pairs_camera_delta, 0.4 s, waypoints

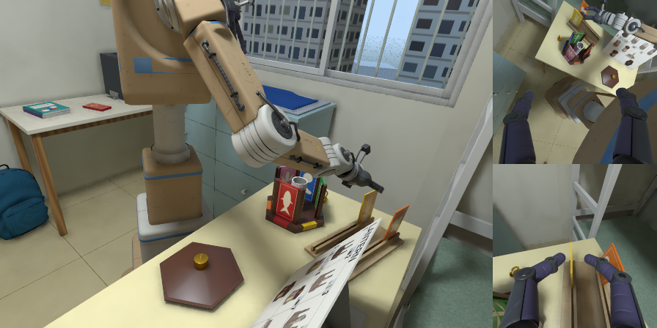R 377 64 860, 69 31 66, 54 39 -75, 29, tips 0 -23 146, 0 23 146. L -24 -414 976, 23 97 5, -21 10 -97, 126, tips 0 75 146, 0 -74 147. Base. Camera 597, 7 -89 -45

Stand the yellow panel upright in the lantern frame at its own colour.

R: position x=+4 y=+4 z=+5 rotation rx=-0.4 ry=-0.1 rz=+0.1 grip=+4 thumb thumb_x=+0 thumb_y=-4 thumb_z=+0 index index_x=+0 index_y=+3 index_z=+0 | L: position x=+0 y=+0 z=+0 | base forward=+0 left=+0 turn_left=+0.0
